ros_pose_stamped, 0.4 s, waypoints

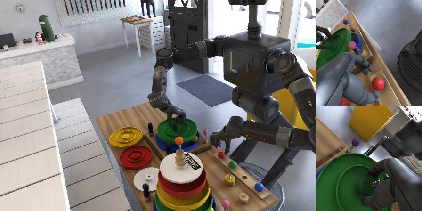R 401 -113 118, 0 -1 -100, -98 -18 0, 37, tips 15 21 124, 24 72 125, 6 74 125, -9 40 62, -21 39 56. L 282 128 62, 0 0 -100, 2 100 0, 47, tips 15 -16 124, 24 -78 125, 6 -78 125, -10 -40 66, -21 -39 59. Base. Camera 890 880 845, -33 -81 -48, -90 42 -10
right_pose: {position: {x: 0.4010, y: -0.1127, z: 0.1179}, orientation: {x: 0.769, y: -0.639, z: 0.004, w: 0.001}}
right_gripper: {position: 0.0373}
right_thumb: {thumb_x: 0.0150, thumb_y: 0.0207, thumb_z: 0.1243}
right_index: {index_x: 0.0242, index_y: 0.0724, index_z: 0.1252}
right_middle: {middle_x: 0.0064, middle_y: 0.0738, middle_z: 0.1253}
right_ring: {ring_x: -0.0094, ring_y: 0.0402, ring_z: 0.0622}
right_little: {little_x: -0.0207, little_y: 0.0394, little_z: 0.0560}
left_pose: {position: {x: 0.2823, y: 0.1280, z: 0.0617}, orientation: {x: 0.012, y: 1.000, z: -0.001, w: 0.000}}
left_gripper: {position: 0.0469}
left_thumb: {thumb_x: 0.0152, thumb_y: -0.0161, thumb_z: 0.1243}
left_index: {index_x: 0.0240, index_y: -0.0779, index_z: 0.1252}
left_middle: {middle_x: 0.0064, middle_y: -0.0780, middle_z: 0.1253}
left_ring: {ring_x: -0.0098, ring_y: -0.0405, ring_z: 0.0662}
left_little: {little_x: -0.0213, little_y: -0.0391, little_z: 0.0594}
base: {forward: 0.0000, left: 0.0000, turn_left: 0.000}

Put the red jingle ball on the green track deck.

right_pose: {position: {x: 0.4006, y: -0.1133, z: 0.1179}, orientation: {x: 0.412, y: -0.911, z: 0.005, w: 0.000}}
right_gripper: {position: 0.0226}
right_thumb: {thumb_x: 0.0166, thumb_y: 0.0342, thumb_z: 0.1217}
right_index: {index_x: 0.0227, index_y: 0.0644, index_z: 0.1243}
right_middle: {middle_x: 0.0063, middle_y: 0.0675, middle_z: 0.1237}
right_ring: {ring_x: -0.0100, ring_y: 0.0407, ring_z: 0.0578}
right_little: {little_x: -0.0209, little_y: 0.0400, little_z: 0.0530}
left_pose: {position: {x: 0.2823, y: 0.1276, z: 0.0619}, orientation: {x: 0.012, y: 1.000, z: -0.001, w: 0.001}}
left_gripper: {position: 0.0470}
left_thumb: {thumb_x: 0.0153, thumb_y: -0.0159, thumb_z: 0.1243}
left_index: {index_x: 0.0240, index_y: -0.0781, index_z: 0.1252}
left_middle: {middle_x: 0.0064, middle_y: -0.0783, middle_z: 0.1253}
left_ring: {ring_x: -0.0098, ring_y: -0.0405, ring_z: 0.0657}
left_little: {little_x: -0.0211, little_y: -0.0395, little_z: 0.0592}
base: {forward: -0.0001, left: 0.0001, turn_left: 0.000}
